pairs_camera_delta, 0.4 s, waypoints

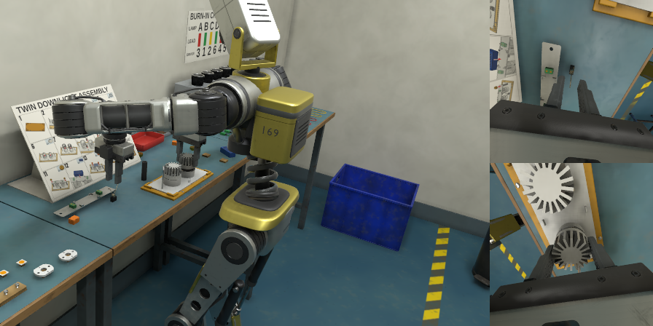R -203 -9 1634, -14 91 39, -86 -30 40, 58. L -399 45 1408, -13 92 38, 88 28 -39, 24. Base. Camera 713, 13 -91 -38

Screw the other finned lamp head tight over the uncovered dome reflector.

R: position x=+0 y=+5 z=+2 rotation rx=-0.1 ry=+0.0 rz=-0.1 grip=-10 | base forward=+0 left=+0 turn_left=+0.0
